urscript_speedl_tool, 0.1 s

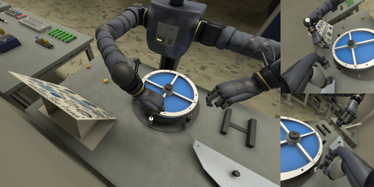R 59 475 277, 3 100 1, 96 -3 -26, 13, tips 15 33 123, 24 62 125, 6 61 125, -10 43 56, -22 42 51. L 294 398 261, -1 100 0, 100 1 -1, 29, tips 15 -25 124, 23 -69 126, 6 -68 125, -10 -40 66, -21 -39 59. Base. Camera 641, 1 80 60, 100 -1 0

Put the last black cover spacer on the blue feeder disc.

speedl(in_tool([-0.001, 0.004, 0.025, 0.00, 0.00, 0.00]), a=5) # right
rq_move(255) # right
set_thumb([0.000, 0.000, 0.000]) # right
set_index([0.000, 0.000, 0.000]) # right
set_middle([0.000, 0.000, 0.000]) # right
set_ring([0.000, 0.000, 0.000]) # right
set_little([0.000, 0.000, 0.000]) # right
speedl(in_tool([0.000, 0.000, 0.000, 0.00, 0.00, 0.00]), a=5) # left
rq_move(178) # left
set_thumb([0.000, 0.000, 0.000]) # left
set_index([0.000, 0.000, 0.000]) # left
set_middle([0.000, 0.000, 0.000]) # left
set_ring([0.000, 0.000, 0.000]) # left
set_little([0.000, 0.000, 0.000]) # left
set_base([0.000, 0.000, 0.00])
